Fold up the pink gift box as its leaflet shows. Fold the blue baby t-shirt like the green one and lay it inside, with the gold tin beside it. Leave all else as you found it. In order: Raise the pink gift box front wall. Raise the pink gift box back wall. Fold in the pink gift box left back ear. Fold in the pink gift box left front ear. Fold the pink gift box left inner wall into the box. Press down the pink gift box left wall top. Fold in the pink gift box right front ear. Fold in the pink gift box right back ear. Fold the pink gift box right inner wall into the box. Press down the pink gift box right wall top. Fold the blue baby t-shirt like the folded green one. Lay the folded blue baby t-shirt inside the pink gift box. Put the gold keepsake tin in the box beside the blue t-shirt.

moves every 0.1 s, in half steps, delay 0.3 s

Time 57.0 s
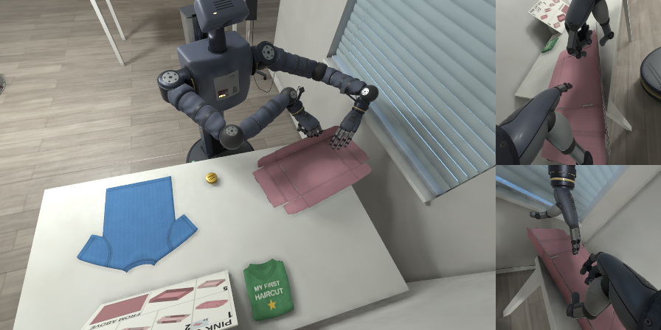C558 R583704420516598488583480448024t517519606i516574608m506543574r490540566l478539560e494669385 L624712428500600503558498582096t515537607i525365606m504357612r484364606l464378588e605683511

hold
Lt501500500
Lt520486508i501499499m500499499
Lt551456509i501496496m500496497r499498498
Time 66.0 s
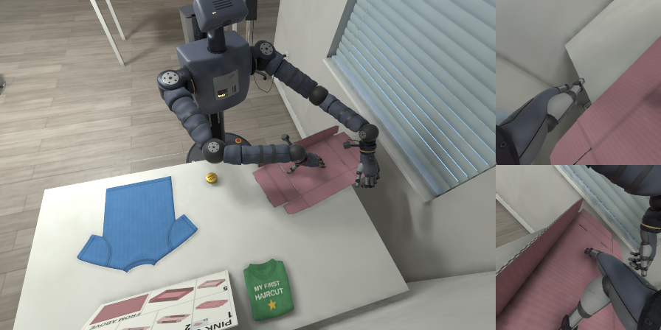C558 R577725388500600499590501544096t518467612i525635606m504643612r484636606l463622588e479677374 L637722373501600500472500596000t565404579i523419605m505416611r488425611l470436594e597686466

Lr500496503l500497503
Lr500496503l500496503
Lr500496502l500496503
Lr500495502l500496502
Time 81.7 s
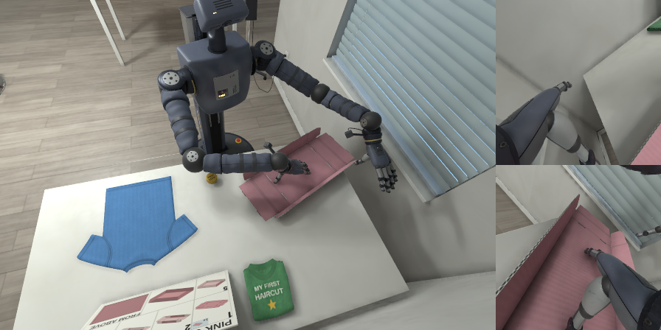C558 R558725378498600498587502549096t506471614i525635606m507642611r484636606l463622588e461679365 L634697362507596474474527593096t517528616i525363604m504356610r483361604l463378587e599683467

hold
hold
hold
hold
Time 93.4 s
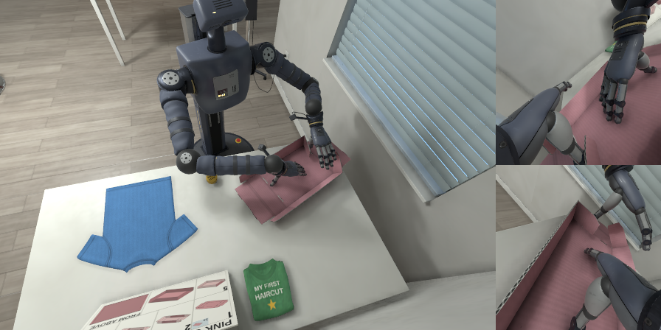C558 R553726376500600498587501550096t501471612i525635606m501644612r484636606l463622588e456680363 L586708391507593463482538591096t506528614i525363604m504356610r483361604l463378587e597702504

L522504499t495497500
L535504504
L544504510t499499500
L545504521t507503500
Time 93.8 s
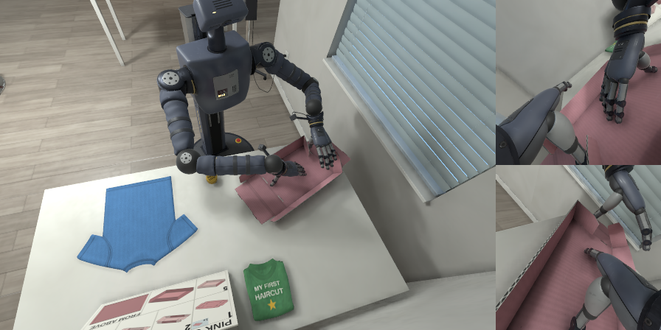C558 R553726376500600498587501550096t501471612i525635606m501644611r484636606l463622588e456680363 L587708391507593463482538591096t510530614i525363604m504356610r483361604l463378587e597701504

L540506530t510504499
L531508538t509503499
L527510543t505501500
L528508542500504500500
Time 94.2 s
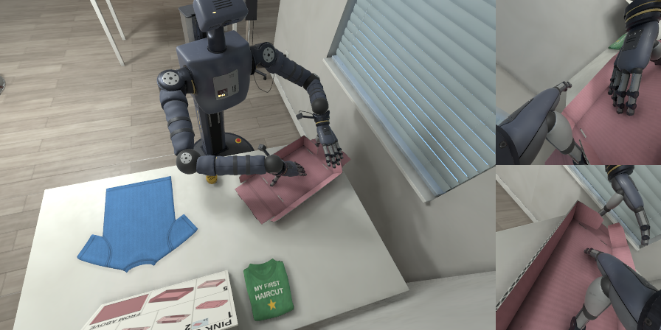C558 R553726376500600498587501550096t501471612i525635606m501644612r484636606l463622588e456680363 L595708394508593463482538591096t507528614i525363604m504356610r483361604l463378587e599698509

L536506540502508499500
L549502539502510499500
L558500539501510502500
L564500538501510502500
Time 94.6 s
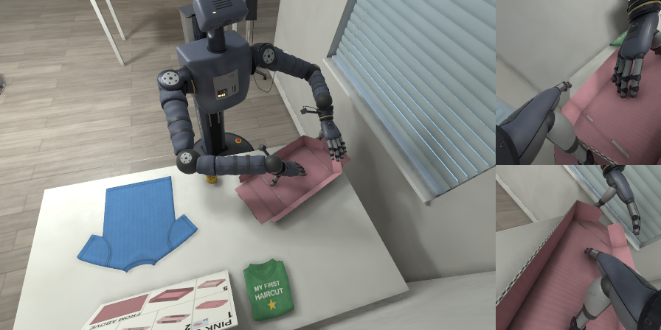C558 R553726376500600498587501550096t501471612i525635606m501644612r484636606l463622588e456680363 L601710403507592463483538591096t516531614i525363604m504356610r483361604l463378587e599691521

L565500540501510502500
L559504541501510502500
L553508544500512500500
L550522545502514499500
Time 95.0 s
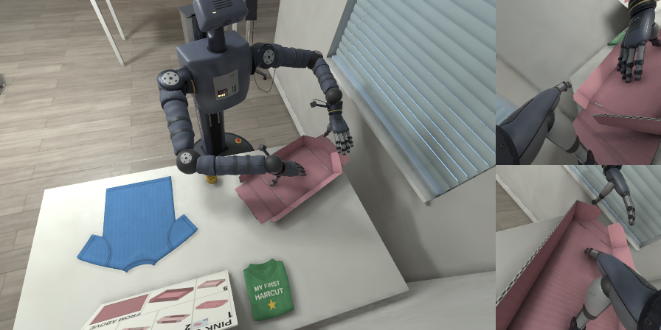C558 R553726376500600498587501550096t501471612i525635606m501644612r484636606l463622588e456680363 L610709411505593463489538592096t516531614i525363604m504356610r483361604l463378587e601678531

L548532546503514501500
L542540547503516501500
L538546544503516501500
L531550538503514501500
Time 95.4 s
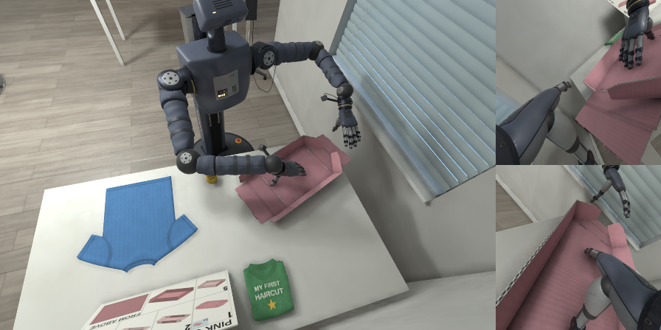C558 R553726376500600498587501550096t501471612i525635606m501644612r484636606l463622588e456680363 L624710422502593463498537593096t516531614i525363604m504356610r483361604l463378587e600670537

L526550532502512499500
L522552527502510499500e496522497
L517556523503506501500e496526495
L513558518504506500500
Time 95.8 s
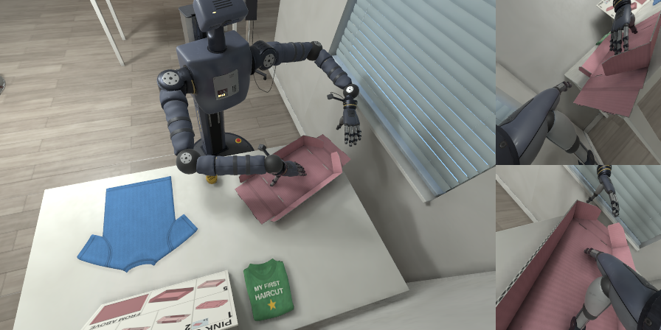C558 R553726376500600498587501550096t501471612i525635606m501644611r484636606l463622588e456680363 L631719432497593464507536593096t516531614i525363604m504356610r483361604l463378587e598673538

L510558513
L504552505502504499500
L499548498
L496536495
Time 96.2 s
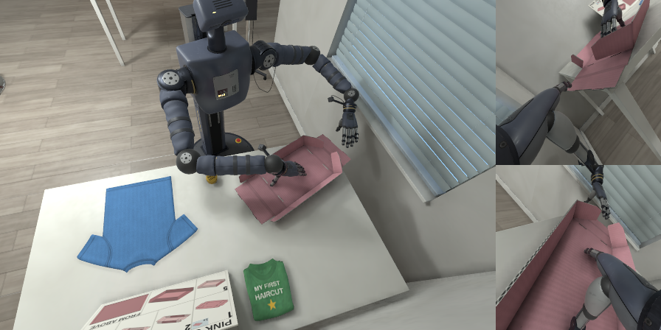C558 R553726376500600498587501550096t501471612i525635606m501644612r484636606l463622588e455680363 L635729437495593465512536593096t516531614i525363604m504356610r483361604l463378587e597679538

L492524493
L488514488
L483508483
L483502483
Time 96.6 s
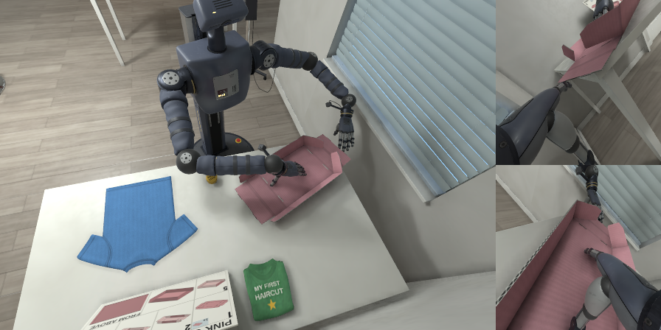C558 R553726376500600498587501550096t501471612i525635606m501644612r484636606l463622588e455680363 L635740439495594466515535593096t516531614i525363604m504356610r483361604l463378587e596686536

L489502485
L494502492
Li501501502
Li501504504
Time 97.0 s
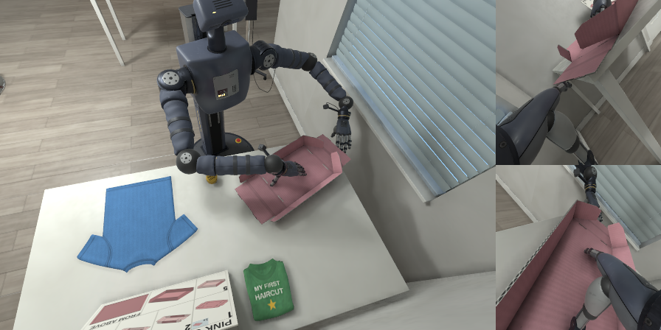C558 R553726376500600498587501550096t501471612i525635606m501644611r484636606l463622588e455680363 L631741436495594466515534593096t516531614i525363604m504356610r483361604l463378587e595686536

L503504496i501501501
L503502496i500499499
L503496496
L503486496501502502500
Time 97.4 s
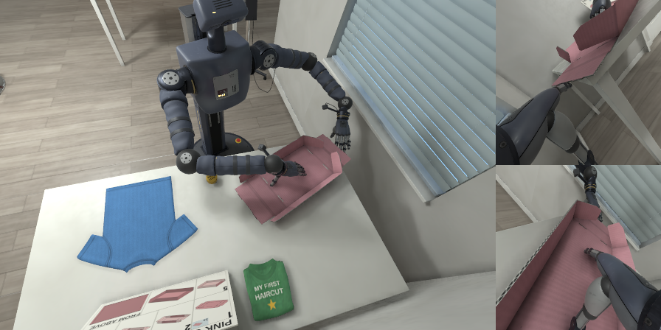C558 R553726376500600498587501550096t501471612i525635606m501644611r484636606l463622588e456680363 L630741436495594466515534593096t516531614i526364605m504356610r483361604l463378587e595686536

L500476496501504502500i499499499
L502464495502506499500i500498498
L501460493502510499500i500498497
L501458493503512501500i501497497e513482490
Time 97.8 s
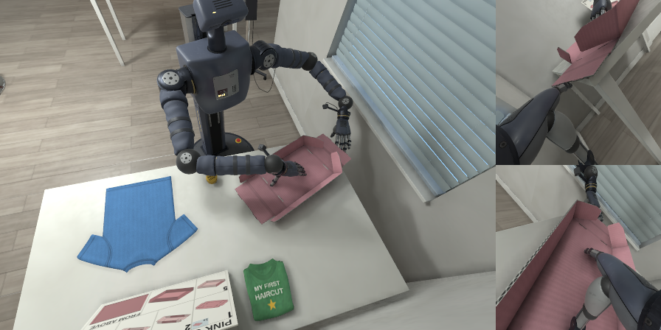C558 R553726376500600498587501550096t501471612i525635606m501644611r484636606l463622588e455680363 L630739435495594466515534593096t516531614i526363605m504356610r483361604l463378587e596686536

L500460491503514501500e513488485
L499458489504516498500i502498498e511496482
L495462485504518498500i502500500e511500477
L492462482503518501500i502501501
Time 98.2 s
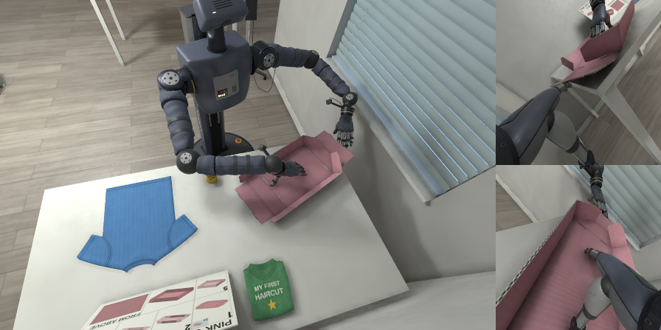C558 R553726376500600498587501550096t501471612i525635606m501644611r484636606l463622588e455680363 L630732435493594467520533592096t516531614i525363604m504356610r483361604l463378587e598682535

L489462481503518501500i502501501
L488464479502518499500i502500501
L485468476502518499500
L484470474502518499500i502498498
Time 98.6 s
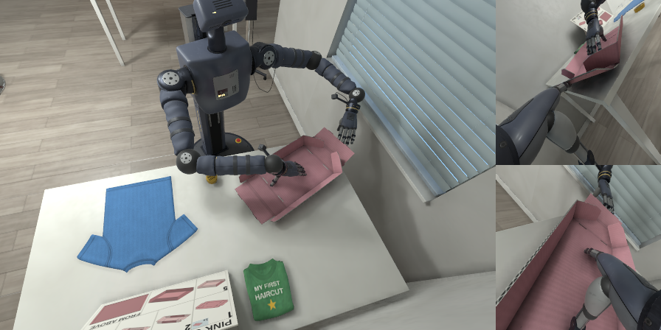C558 R553726376500600498587501550096t501471612i525635606m501644611r484636606l463622588e455680363 L629723433490595471532531590096t516531614i525362603m504356610r483361604l463378587e600681531

L481472474504518498500i503495495
L481476474504518498500i503493492
L485482476502516499500i503492491
L490490483501510502500i502493492
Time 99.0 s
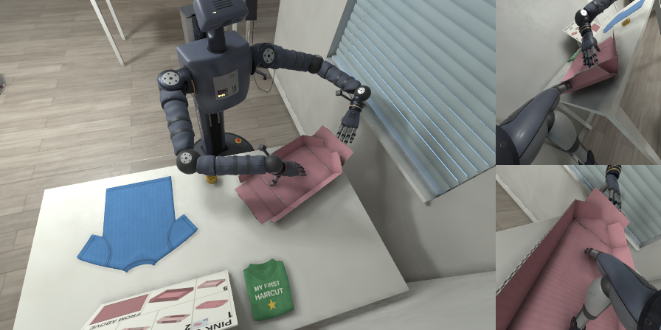C558 R553726376500600498587501550096t501471612i525635606m501644611r484636606l463622588e455680363 L625714429487596474544529585096t516531614i525365607m504356610r483361604l463378587e602683524

L495496489501504502500i500497497
L499500494500502500500i498503504
Li496505506
Li496505506
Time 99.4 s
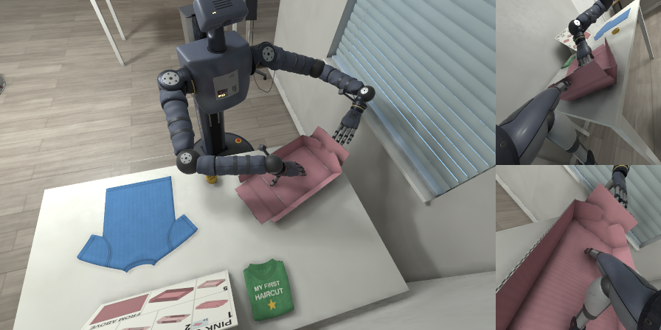C558 R553726376500600498587501550096t501471612i525635606m501644611r484636606l463622588e455680363 L621710425485596477553527580096t516531614i527359600m504356610r483361604l463378587e603684518

Li497508507
Li499505504
Li502500500
Li503496496m501499499
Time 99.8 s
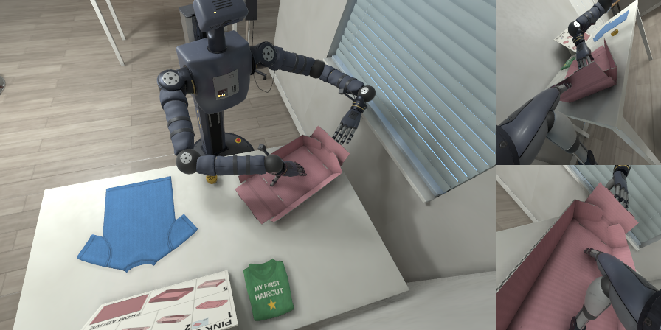C558 R553726376500600498587501550096t501471612i525635606m501644611r484636606l463622588e455680363 L621709425485596477554527579096t516531614i524363605m504356611r483361604l463378587e603684517

L501502493502502499500i502495496m501498499
L497498488502508499500m501497498
L487492482504516498500
L482488475505522497500m501497497
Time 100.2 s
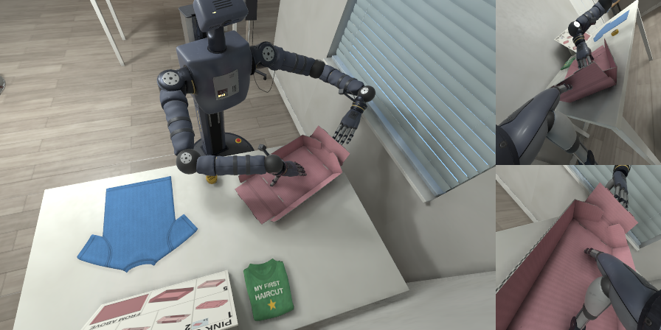C558 R553726376500600498587501550096t501471612i525635606m501644611r484636606l463622588e455680363 L621709424485596477554527580096t516531614i524366607m504357611r483361604l463378587e603684517

L478486473505524497500i500499499m502498497
L477486473504522498500m503498497
L477492475503518496500m503499498
L476498476503512496500m503499499
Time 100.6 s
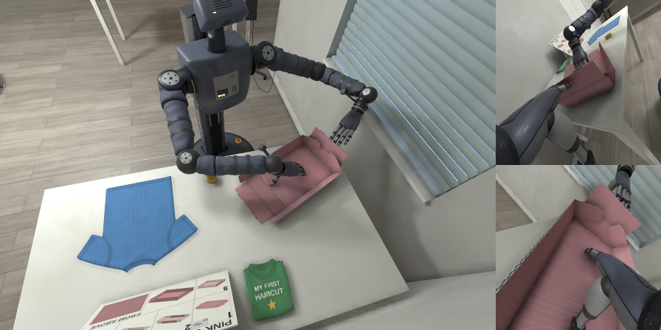C558 R553726376500600498587501550096t501471612i525635606m501644611r484636606l463622588e455680363 L618707422484597481562525574096t516531614i525363604m504356611r483361604l463378587e604685511

L476502476505506496500m502500500
L476506476506502495500m501500502
L479508479m500502504
L484510485503502496500m499503504
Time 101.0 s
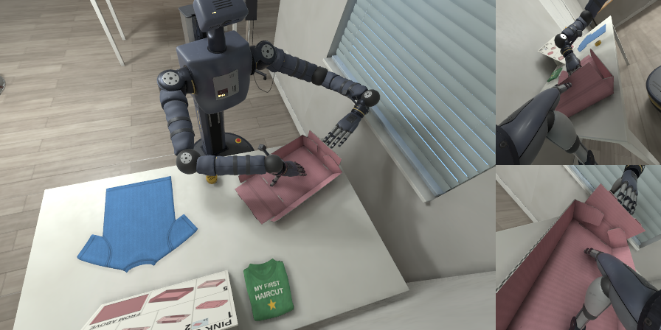C558 R553726376500600498587501550096t501471612i525635606m501644611r484636606l463622588e455680363 L613705417484598485572522566096t516531614i525362603m505356610r483361604l463378587e605685503

L493510490m498502502
L499510494504500498500m498500499
L502508495m499495494
Lm499495494
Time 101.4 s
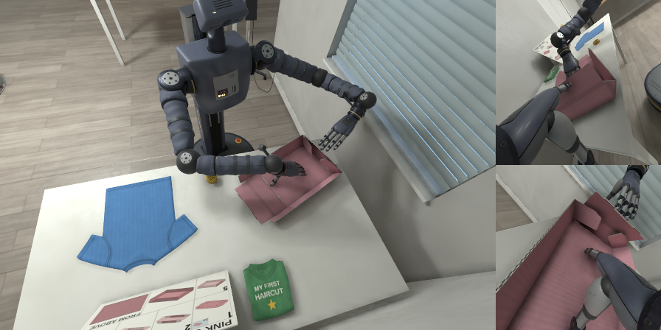C558 R553726376500600498587501550096t501471612i525635606m501644611r484636606l463622588e455680363 L608705414487598487573519566096t516531614i525362603m505357612r483361604l463378587e605686501

Lm499495493
Lm500497495
Lm500500499
Lm501502503
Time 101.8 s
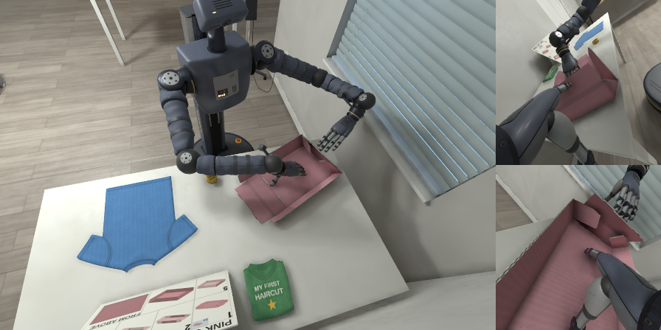C558 R553726376500600498587501550096t501471612i525635606m501644611r484636606l463622588e455680363 L607706414487598488573518566096t516531614i525362603m504356610r483361604l463378587e605686501

L503504496500500500500m502505507
L502506495499500503500
L500508496497500504500m503506506
L499510494494500507500m503507507
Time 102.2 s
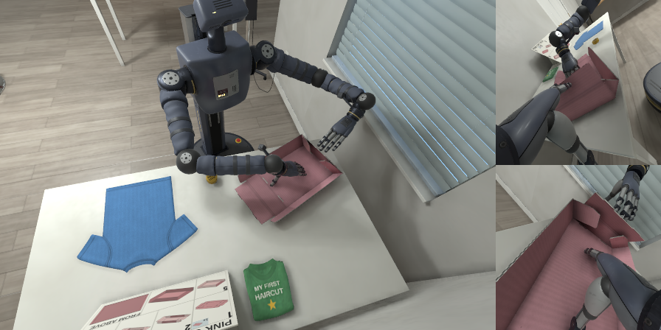C558 R553726376500600498587501550096t501471612i525635606m501644611r484636606l463622588e455680363 L607706414487598488573517566096t516531614i525362603m503354607r483361604l463378587e605686501

L497512493493500508500
L497514493493500510500m502504503
L497516493494500507500m502497496
L497522493497502504500m501494494e497506504
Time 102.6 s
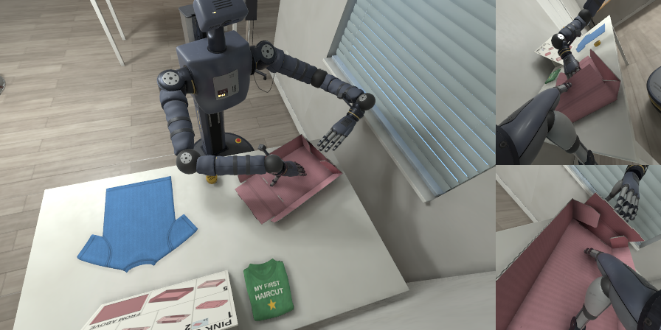C558 R553726376500600498587501550096t501471612i525635606m501644611r484636606l463622588e455680363 L607706413485598485572521566096t516531614i525362603m504357612r483361604l463378587e604687501

L497526493m500495494e499502503
L497526493m499495493
L497524493m498496494
L499522494m498498498
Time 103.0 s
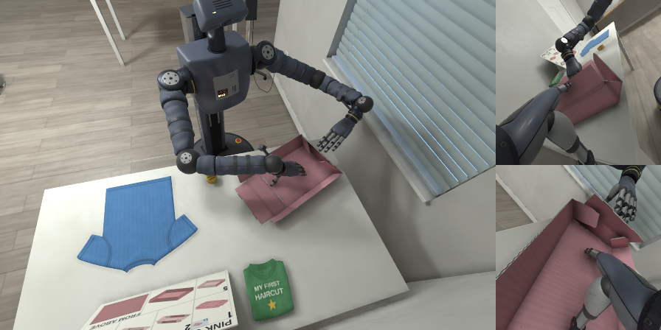C558 R553726376500600498587501550096t501471612i525635606m501644611r484636606l463622588e455680363 L606708412479596480570529565096t516531614i525362603m505359613r483361604l463378587e603689502

L502516495m498502503
Lm498505507
Lm498505507
hold
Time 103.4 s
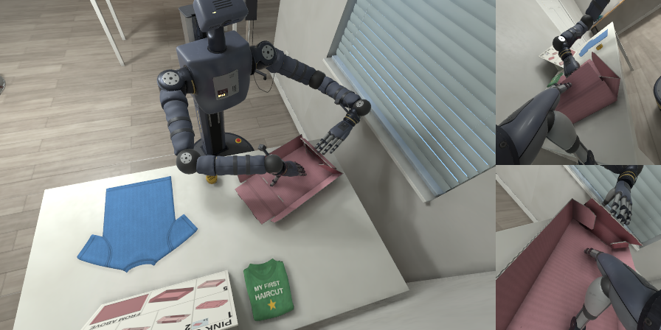C558 R553726376500600498587501550096t501471612i525635606m501644611r484636606l463622588e455680363 L605712411478595479571530564096t516531614i525362603m504352605r483361604l463378587e603690503

Lm499510509
Lm500514511
L505504496m501513510
L505498497505498497500m501512509
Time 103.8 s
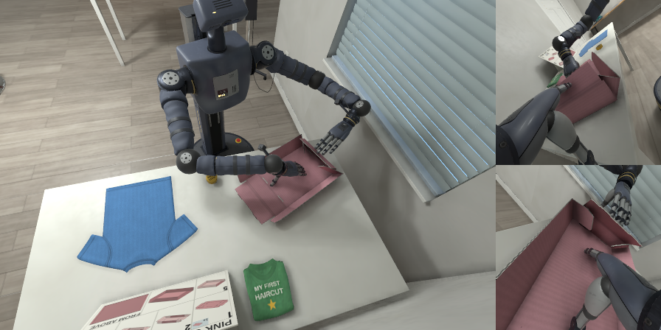C558 R553726376500600498587501550096t501471612i525635606m501644611r484636606l463622588e456680363 L604712411478595479571531563096t516531614i525362603m504351607r483361604l463378587e603691503

L510490502506498495500m502509506
L517482508508500494500m502505503
L527480516m502501499
L540482523m501494494
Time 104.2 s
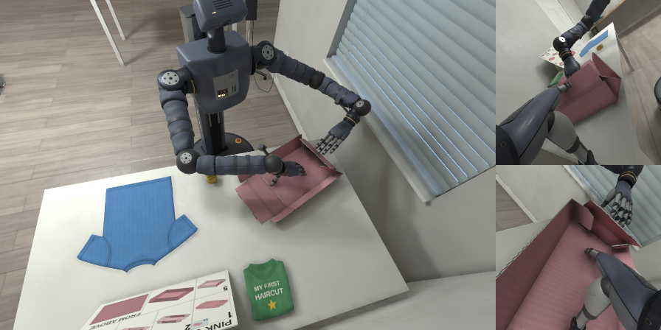C558 R553726376500600498587501550096t501471612i525635606m501644611r484636606l463622588e456680363 L604711411478595479571530564096t516531614i525362603m504358613r483361604l463378587e603690502

L547490529m501488490
L549496530m499486488
L550504532m498490491
L548508533m497495496
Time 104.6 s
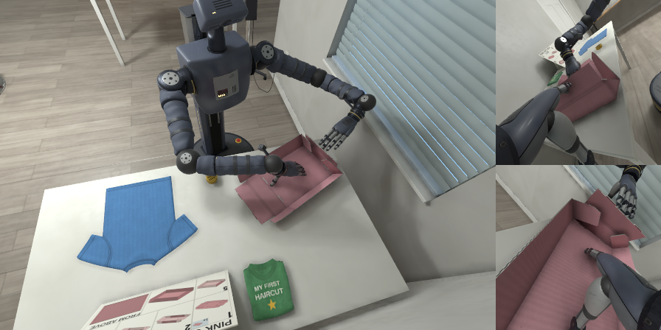C558 R553726376500600498587501550096t501471612i525635606m501644611r484636606l463622588e456680363 L608707414480596482571527565096t516531614i525362603m505363615r483361604l463378587e604687503

L547514529m497503504
L543516526502500499500m498509510
L536516521m501512511
L526512514m502506505
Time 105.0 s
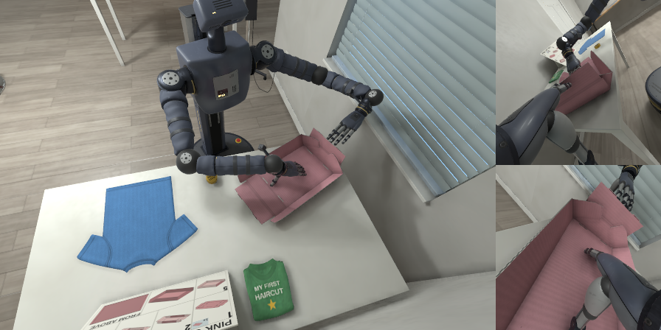C558 R553726376500600498587501550096t501471612i525635606m501644611r484636606l463622588e455680363 L620706422480596482572527565096t516531614i525362603m504348603r483361604l463378587e605685505

L516510506m502501500
L507506501m501497497
hold
hold
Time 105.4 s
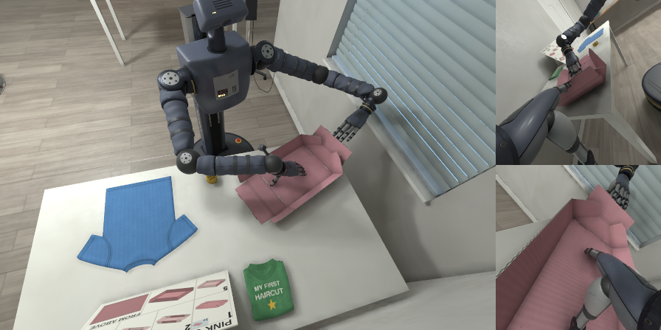C558 R553726376500600498587501550096t501471612i525635606m501644611r484636606l463622588e455680363 L627709428481596482572526565096t516531614i525362603m503359614r483361604l463378587e605684505

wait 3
L503502496
hold
hold
R497524495
R497512495
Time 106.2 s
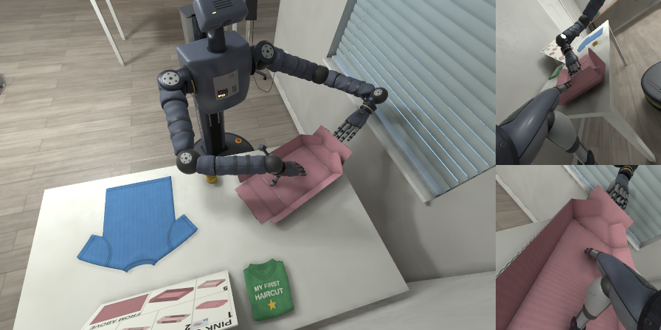C558 R553726376500600498587501550096t501471612i525635606m501644611r484636606l463622588e455680363 L627709428481597483572526565096t516531614i525362603m504356611r483361604l463378587e605684505

R497498495
R499484494t492501499m504499500 L503502496
R498476496t487502497m507500498
R500480500t493500498m510503496
Rt499498498m502501499
